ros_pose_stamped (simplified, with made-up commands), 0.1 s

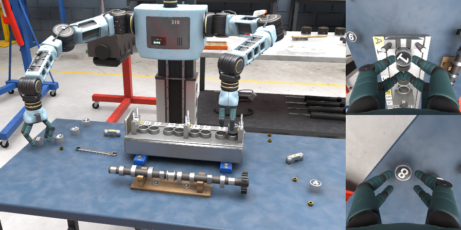R 559 -434 834, 0 0 -100, -70 71 0, 44, tips 19 -30 132, 19 31 131, -19 31 131, -19 -31 131. L 535 292 944, 0 -1 -100, 100 -1 0, 29, tips 19 22 131, 19 -22 131, -19 -5 126, -19 7 126. Base. Camera 1732 321 1516, -90 -17 -41, -18 98 -1
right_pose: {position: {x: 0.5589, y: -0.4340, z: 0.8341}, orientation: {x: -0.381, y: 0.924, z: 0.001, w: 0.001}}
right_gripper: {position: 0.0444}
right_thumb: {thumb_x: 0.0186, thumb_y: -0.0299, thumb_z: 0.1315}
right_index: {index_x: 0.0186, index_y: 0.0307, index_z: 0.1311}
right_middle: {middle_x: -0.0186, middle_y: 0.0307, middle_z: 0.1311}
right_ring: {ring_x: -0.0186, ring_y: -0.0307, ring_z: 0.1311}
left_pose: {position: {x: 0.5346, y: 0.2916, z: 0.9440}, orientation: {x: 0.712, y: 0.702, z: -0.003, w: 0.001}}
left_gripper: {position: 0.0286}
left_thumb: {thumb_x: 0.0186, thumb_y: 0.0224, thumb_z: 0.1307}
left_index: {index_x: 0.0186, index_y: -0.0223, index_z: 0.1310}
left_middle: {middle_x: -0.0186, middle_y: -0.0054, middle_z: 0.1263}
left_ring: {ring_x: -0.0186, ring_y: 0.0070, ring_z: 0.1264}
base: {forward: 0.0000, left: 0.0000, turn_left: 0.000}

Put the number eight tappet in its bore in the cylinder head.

right_pose: {position: {x: 0.5593, y: -0.4345, z: 0.8296}, orientation: {x: -0.381, y: 0.924, z: 0.000, w: 0.002}}
right_gripper: {position: 0.0442}
right_thumb: {thumb_x: 0.0186, thumb_y: -0.0301, thumb_z: 0.1315}
right_index: {index_x: 0.0186, index_y: 0.0306, index_z: 0.1315}
right_middle: {middle_x: -0.0186, middle_y: 0.0306, middle_z: 0.1315}
right_ring: {ring_x: -0.0186, ring_y: -0.0305, ring_z: 0.1315}
left_pose: {position: {x: 0.5348, y: 0.2912, z: 0.9385}, orientation: {x: 0.712, y: 0.702, z: -0.003, w: 0.002}}
left_gripper: {position: 0.0136}
left_thumb: {thumb_x: 0.0186, thumb_y: 0.0099, thumb_z: 0.1272}
left_index: {index_x: 0.0186, index_y: -0.0017, index_z: 0.1234}
left_middle: {middle_x: -0.0186, middle_y: -0.0028, middle_z: 0.1247}
left_ring: {ring_x: -0.0186, ring_y: 0.0044, ring_z: 0.1249}
